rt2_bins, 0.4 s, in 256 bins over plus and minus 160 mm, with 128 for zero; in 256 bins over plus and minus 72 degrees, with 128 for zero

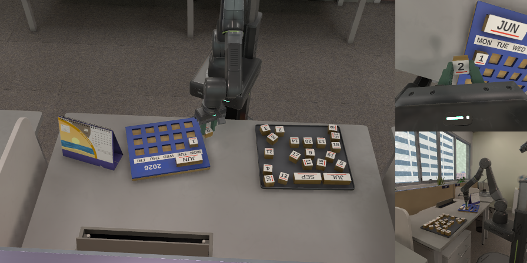R 473 87 94, 1 -8 -100, 78 -63 5, 32. Base. Camera 1607 509 1448, -61 -25 -75, -39 92 1

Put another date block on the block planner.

0 171 68 116 126 128 103 255 128 128 128
